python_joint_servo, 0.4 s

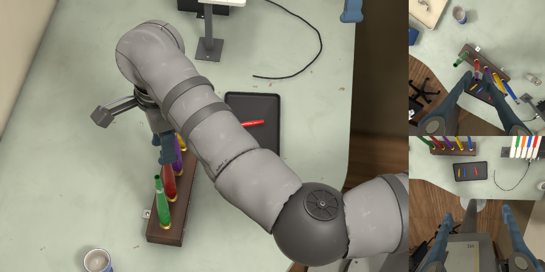R joints 124 34 -81 118 -94 124 -139, 327 -94 424, 0 0 -100, 10 -99 0, 124. L joints 97 22 -94 75 -119 111 -140, 614 104 216, 0 0 -100, 39 -92 0, 25. Camera 472 680 1139, 7 -55 -83, -100 -8 -3
right.servo_j([2.161, 0.589, -1.410, 2.067, -1.648, 2.158, -2.419])
right.gripper.move(0.124)
left.servo_j([1.696, 0.387, -1.635, 1.314, -2.082, 1.931, -2.438])
left.gripper.move(0.025)

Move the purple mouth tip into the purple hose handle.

left.servo_j([1.687, 0.387, -1.637, 1.313, -2.083, 1.923, -2.435])
left.gripper.move(0.000)
